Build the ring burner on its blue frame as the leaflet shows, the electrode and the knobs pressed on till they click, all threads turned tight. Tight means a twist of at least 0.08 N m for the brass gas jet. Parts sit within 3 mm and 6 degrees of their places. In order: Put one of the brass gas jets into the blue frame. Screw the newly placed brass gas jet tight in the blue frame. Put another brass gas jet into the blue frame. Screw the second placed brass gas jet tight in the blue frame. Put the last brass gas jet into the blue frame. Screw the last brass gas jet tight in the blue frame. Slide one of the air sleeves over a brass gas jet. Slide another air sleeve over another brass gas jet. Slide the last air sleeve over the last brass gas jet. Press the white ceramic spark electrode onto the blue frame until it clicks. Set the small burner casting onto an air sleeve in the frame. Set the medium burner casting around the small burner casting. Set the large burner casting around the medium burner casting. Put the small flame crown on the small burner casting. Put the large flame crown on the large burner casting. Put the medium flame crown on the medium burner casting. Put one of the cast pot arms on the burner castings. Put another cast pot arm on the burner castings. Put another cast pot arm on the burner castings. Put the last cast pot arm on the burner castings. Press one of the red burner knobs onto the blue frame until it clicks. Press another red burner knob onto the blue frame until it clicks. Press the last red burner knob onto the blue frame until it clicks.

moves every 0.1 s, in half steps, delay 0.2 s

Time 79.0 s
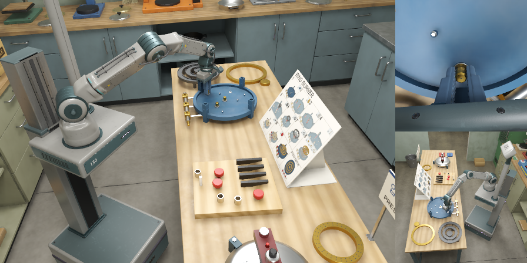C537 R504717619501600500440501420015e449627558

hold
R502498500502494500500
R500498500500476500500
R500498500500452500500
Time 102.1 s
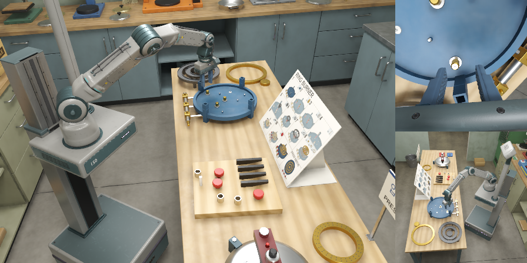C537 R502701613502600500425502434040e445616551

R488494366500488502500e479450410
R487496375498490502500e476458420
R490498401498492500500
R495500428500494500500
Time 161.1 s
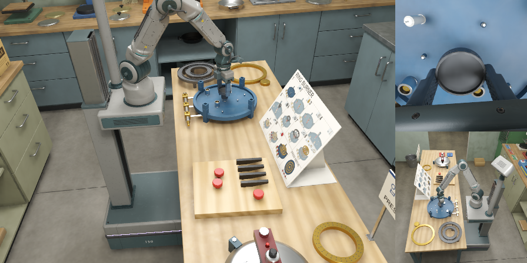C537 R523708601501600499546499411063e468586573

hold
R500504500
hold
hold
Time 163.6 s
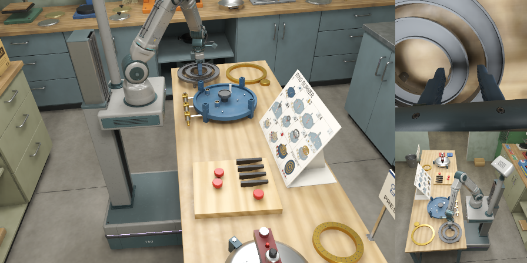C537 R494713669501600500510500400044e472589616

hold
hold
R502512500500496500500
R504526502500494500500
R504538502500494500500
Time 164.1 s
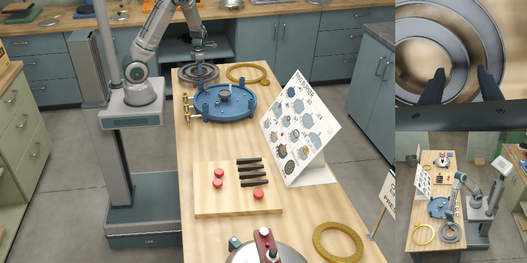C537 R494713670501600500509500400044e472589616

R502540500
R498536498
R500526500
R500516500
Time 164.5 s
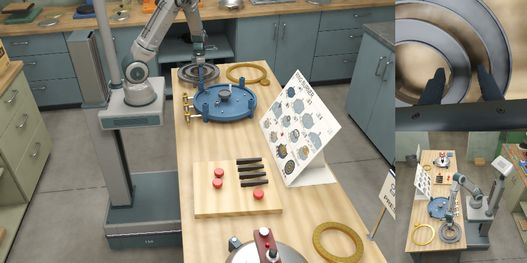C537 R494720670500600500513500401044e476592619

R500508500
hold
hold
R500500500500500500460
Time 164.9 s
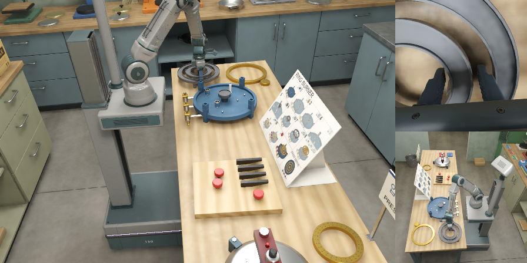C537 R494724670501600500513500401044e477594621

R500500500500500500460
R500500500500500500467
hold
hold
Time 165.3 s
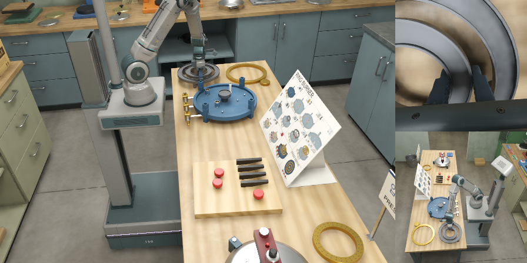C537 R494724670501600500513500401028e477594621

hold
R500484500
R500464500
R500440502
R502420498
R507418485504502500500
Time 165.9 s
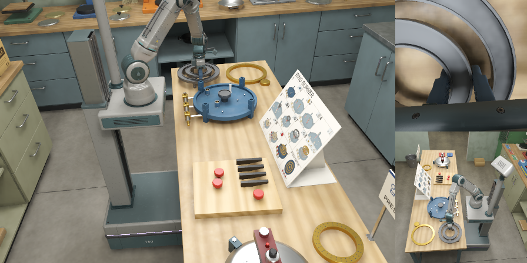C537 R494721670501600498513498401029e476593620

R511426471504504500500e466464443
R516442444504506500500e466468439
R526454423502508500500
R533462404502510502500
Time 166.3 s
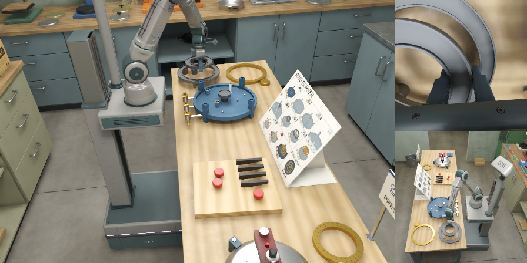C537 R495708668501600499512499401029e468585611

R536464398502512502500
R536466396502512500500
R532470402502510500500
R528478417502510500500
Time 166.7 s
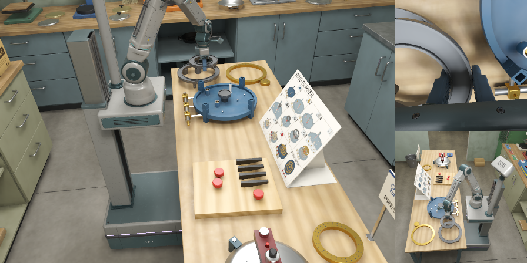C537 R502698648500600499506499400029e460579599

R523486433502508500500
R516492456
R509494473504502500500
R509496471504504500500
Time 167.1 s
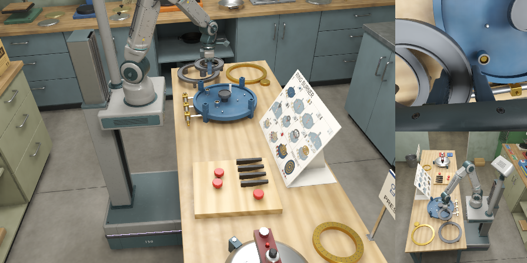C537 R507694630501600498499498400029e454577593

R514496458504506500500
R522496437504506500500
R528498421504508500500
R529500413504510500500
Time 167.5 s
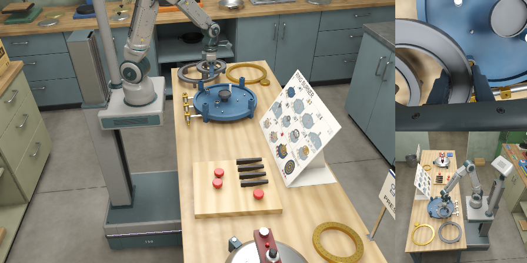C537 R510694623501600499496499400029e453576591

R530502415504510500500e508506463
R525502429504508500500e510508465
R518504444
R510504463502504500500
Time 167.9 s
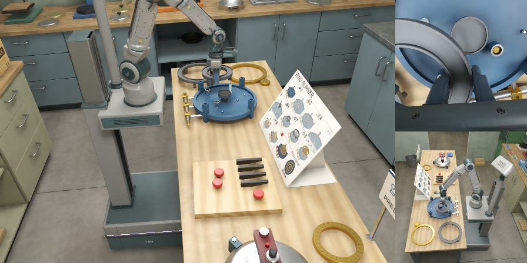C537 R516695605501600499490499400029e454577585

R509504473
R513508467504504500500
R515516454504504500500
R513520454504504500500
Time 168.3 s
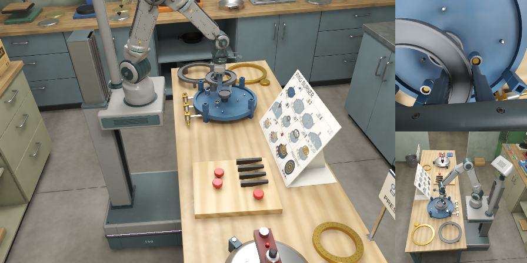C537 R519697596500600499487499401029e456578581

R513516467504504500500
R506506483
R501498494
R498496500
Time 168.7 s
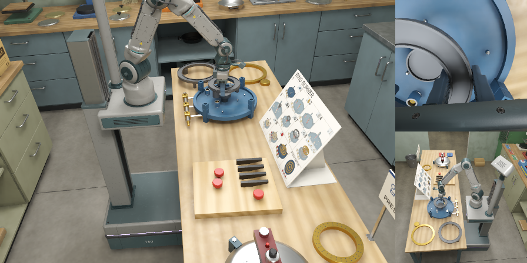C537 R521701587500600500484500401029e460581576

hold
hold
hold
R500500502
R500506502
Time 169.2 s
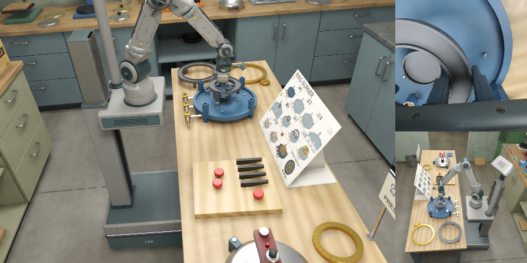C537 R522702586500600500484500401029e460581576

R500514502
R500516502
R500516502504498498500
R500514500
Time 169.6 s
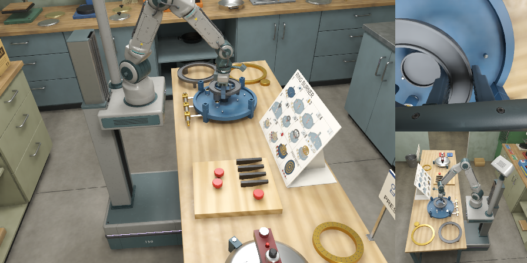C537 R522704586500600500484500401029e462582575

R500512500
R500508502
R500502502504500500500
hold
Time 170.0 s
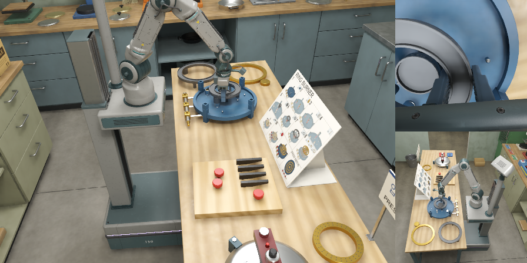C537 R522708586501600500484500401029e464583575

hold
hold
R500502502
R500508500
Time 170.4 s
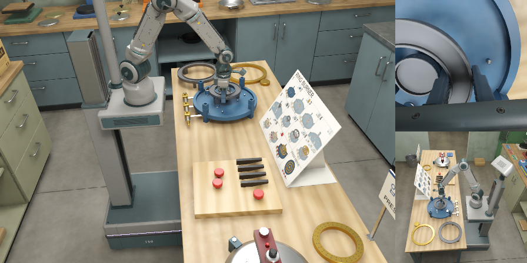C537 R522709586501600500484500401029e465584575

R498514500
R498516502
R498514502
R500514502500500500510
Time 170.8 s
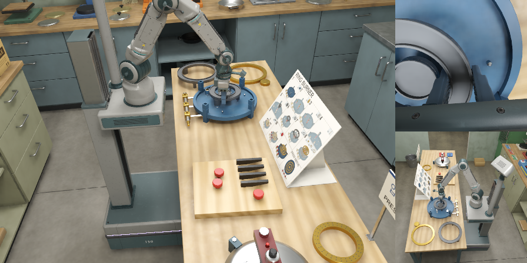C537 R522711586501600500484500401029e467585574

R500508500500500500508
hold
hold
hold
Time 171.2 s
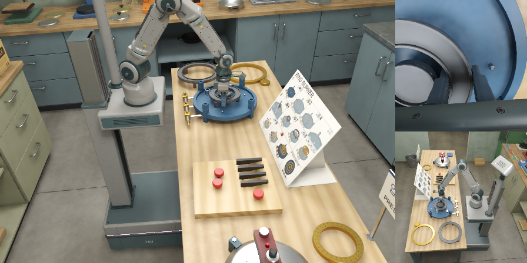C537 R522714586501600499485500401029e469586575

hold
hold
hold
hold
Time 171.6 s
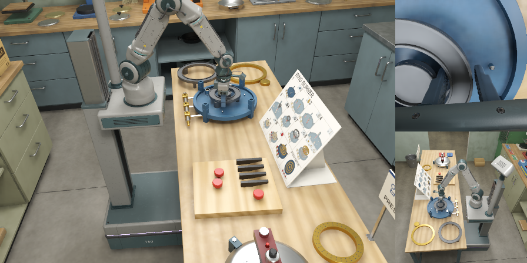C537 R522714586501600500484500401037e469586574

hold
R500474500e481490494
R500446502
R496422504
R493418515500496500500
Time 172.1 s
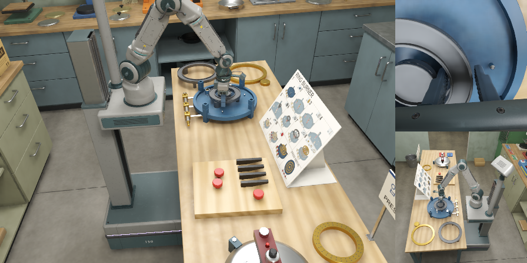C537 R522713586501600500484500401037e468585574

R484438538500490500500
R472464563498484498510
R459490591498478498500
R451504612498472498500
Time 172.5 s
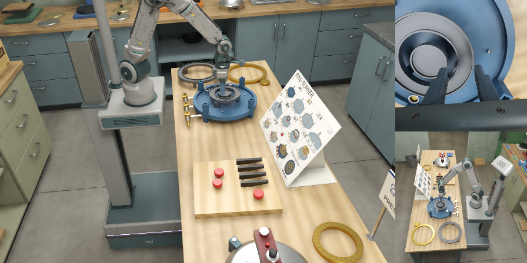C537 R520697590501600500487500401037e457579578

R446512620498470498500
R446512620496468496500
R444512622496468496500
R444512622496470498500e514506539
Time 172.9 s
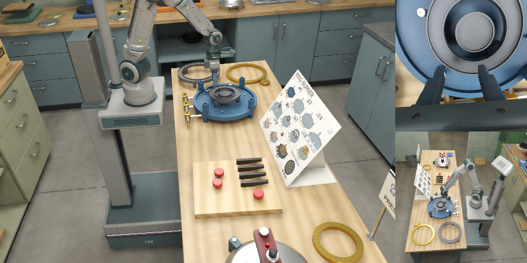C537 R512697608503600499503499400047e453576587

R446516620496470498500
R448518620496470498500
R446520622498470498500
R446524620498470498500
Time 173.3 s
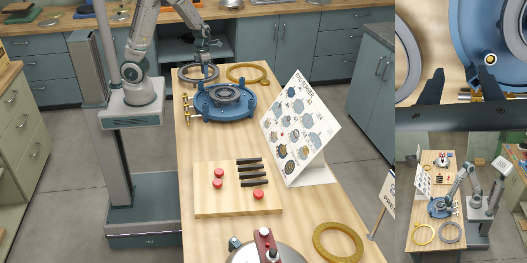C537 R501699634505600496525495403047e455577596

R446526620496468498500
R446526620494468499500
R446524620494470499500e539542585
R446524618496470498500
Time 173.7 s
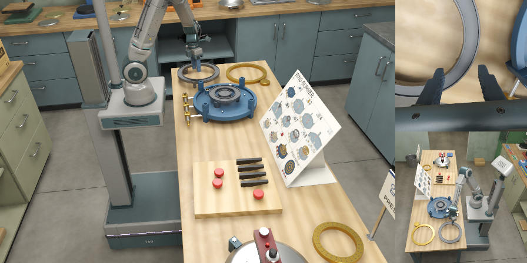C537 R488705663508599494548491413047e463582610

R449526614496472500500
R452528605496474500500
R460526584496478500500
R472522561498484500500
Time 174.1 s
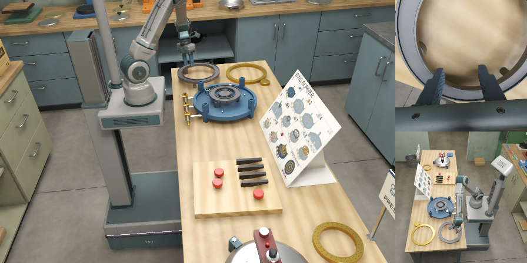C537 R477710688510599492566487426047e469592629

R487512531500492500500
R495504511
hold
hold
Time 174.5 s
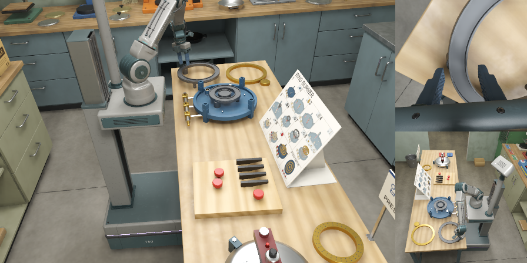C537 R471715702511599490574485435047e470599641

hold
hold
R498512504
R495528509500502498500
R498544504
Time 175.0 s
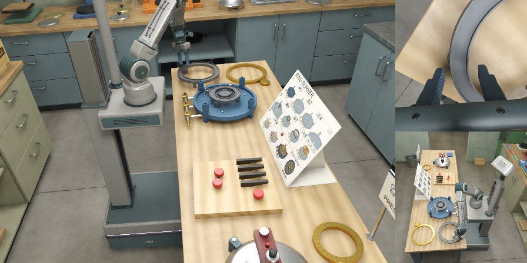C537 R471715702511599491574486434047e470599641

R502550498e514528519
R505546493
R504536496
R502522498
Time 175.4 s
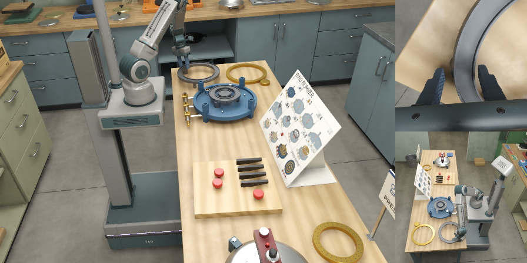C537 R471722702512599491573485434047e472603645

R500512498
hold
R500500500
R500500500500500500460
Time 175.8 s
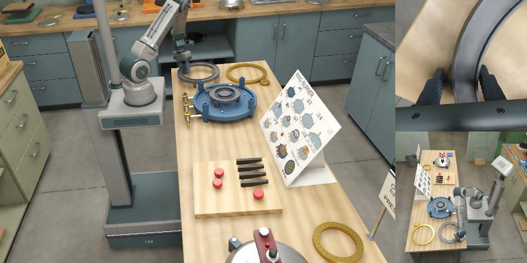C537 R472728702512599491573485434047e473607647

R500500500500500502460
R500500500500500500463
hold
hold
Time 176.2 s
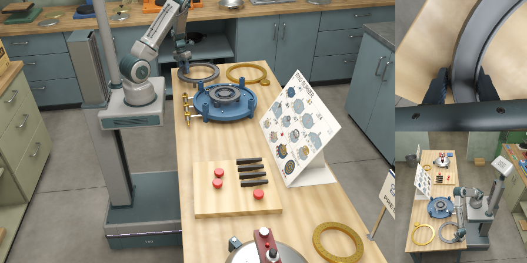C537 R471728702510599492574487434036e474607646

hold
R502496500
R502490500
R502482500
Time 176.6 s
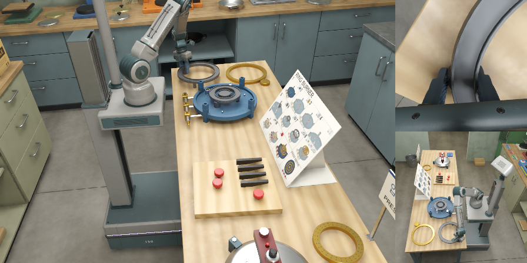C537 R471728702509599493574488433036e474606646

R502474498495500494500
R502472496
R500476496
R500476498
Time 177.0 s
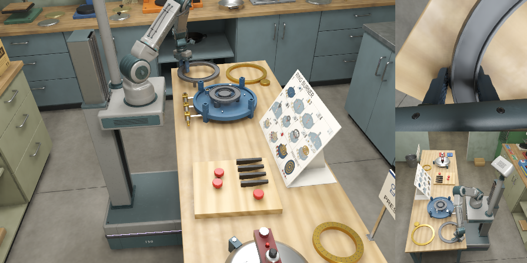C537 R471726702508599494574489433036e474605644

R502480498
R502486498493500491500
hold
R502492498491500491500
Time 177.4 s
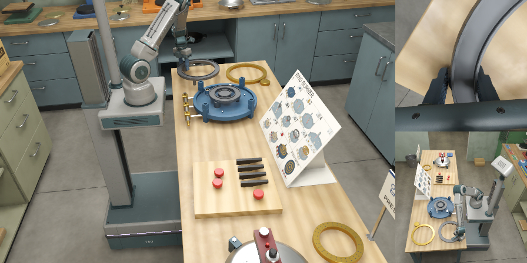C537 R471723702509599494574489433036e473604643

R502492496491500491500
R502492496491500491500
R500492498493500491500
R502492498493500491500
